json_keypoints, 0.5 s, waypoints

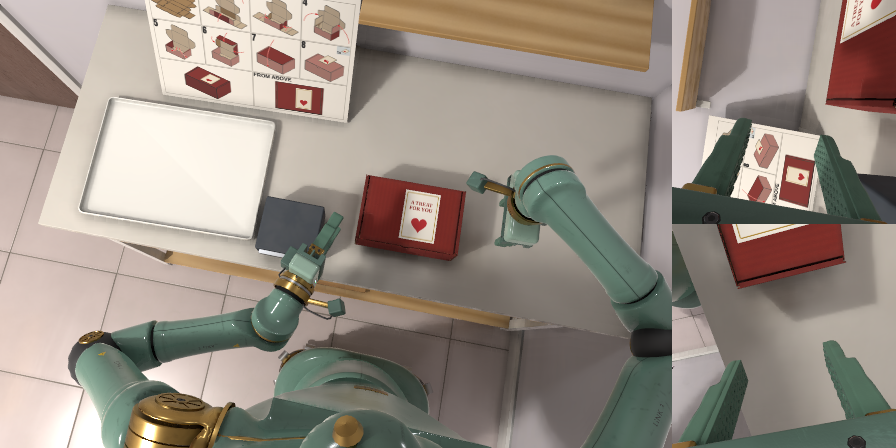R 478 -169 1005, 0 -1 -100, 100 3 0, 60. L 419 122 963, 94 -31 -16, -15 5 -99, 50. Base. Camera 217 68 1923, 21 5 -98, 21 -98 -1
{"right": {"points": [477.7, -167.9, 1125.3, 437.9, -169.9, 1005.2, 518.0, -167.4, 1005.3]}, "left": {"points": [306.3, 159.9, 982.4, 413.3, 124.3, 928.3, 423.9, 120.5, 997.9]}, "base": [0.0, 0.0, 0.000]}

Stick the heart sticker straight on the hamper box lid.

{"done": true}
